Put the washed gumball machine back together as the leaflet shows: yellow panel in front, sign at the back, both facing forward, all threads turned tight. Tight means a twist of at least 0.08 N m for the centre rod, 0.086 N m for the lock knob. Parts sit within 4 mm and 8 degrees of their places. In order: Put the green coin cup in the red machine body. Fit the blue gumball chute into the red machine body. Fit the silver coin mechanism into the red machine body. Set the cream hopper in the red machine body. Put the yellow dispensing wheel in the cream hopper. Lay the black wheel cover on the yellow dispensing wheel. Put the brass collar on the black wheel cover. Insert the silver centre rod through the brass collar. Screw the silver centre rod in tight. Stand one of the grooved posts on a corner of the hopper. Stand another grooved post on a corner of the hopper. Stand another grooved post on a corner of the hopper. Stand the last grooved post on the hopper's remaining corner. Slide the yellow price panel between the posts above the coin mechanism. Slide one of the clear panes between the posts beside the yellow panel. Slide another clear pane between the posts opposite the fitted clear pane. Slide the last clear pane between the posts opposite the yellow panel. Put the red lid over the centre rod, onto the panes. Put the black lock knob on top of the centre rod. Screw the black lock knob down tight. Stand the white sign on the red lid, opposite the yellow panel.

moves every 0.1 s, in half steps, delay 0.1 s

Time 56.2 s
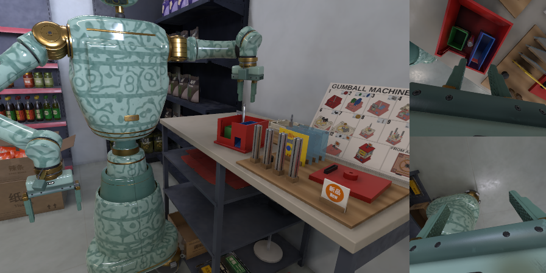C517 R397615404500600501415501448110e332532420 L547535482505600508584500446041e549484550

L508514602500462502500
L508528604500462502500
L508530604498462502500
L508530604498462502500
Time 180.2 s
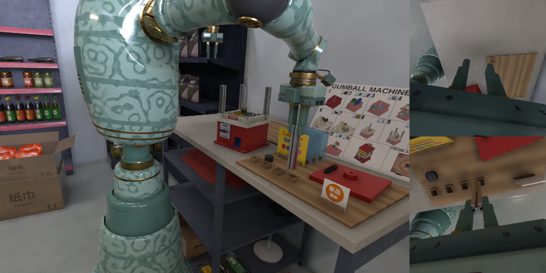C517 R569546409500600500553500415017e526476352 L513495598500600500598500519030e444459598

R463456590500490500500
R463456590500490500500
R463456590500492502500e558514557
R463454590500492502500e561508567
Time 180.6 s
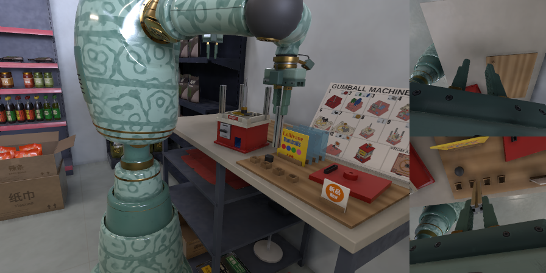C517 R561536427500600499559499419017e535482360 L513495599500600500598500519030e444459598

R464454588502492500500
R461456590502490500500
R462456588500490500500
R464458586500492500500
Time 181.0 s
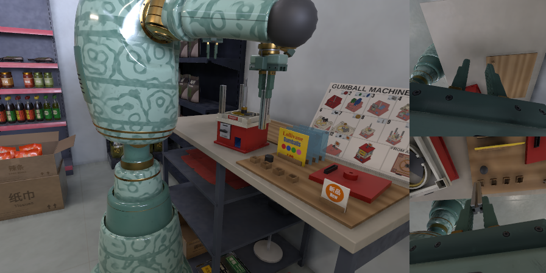C517 R554526447500600499564499423017e548482375 L513495599500600500598500519030e444459598

R469468577502494502500
R472480565502494502500
R481496546
R487510529500496500500
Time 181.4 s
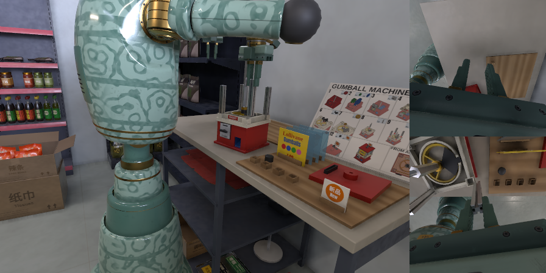C517 R547519463500600499568500427017e556478393 L513495599500600500598500519030e444459598

R494510513
R498504504
hold
hold
